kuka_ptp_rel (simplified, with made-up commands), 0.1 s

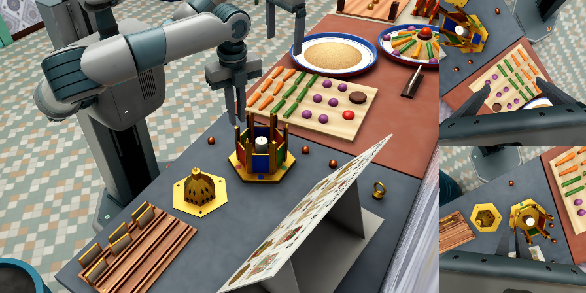R joints 126 13 -101 86 -56 90 -84, 566 4 195, 0 0 -100, 45 89 1, 14. L joints 151 51 -124 105 -52 98 -64, 481 341 241, 0 0 -100, -94 34 0, 128. Torso joints 486. Base. Camera 1076 -572 794, -53 52 -67, 75 66 -8

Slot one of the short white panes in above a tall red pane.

R: PTP_REL {A1 0.60, A2 2.73, A3 -1.14, A4 2.45, A5 -0.08, A6 -0.56, A7 2.63}
L: PTP_REL {A1 0.00, A2 -0.01, A3 0.01, A4 -0.06, A5 0.01, A6 0.04, A7 -0.04}
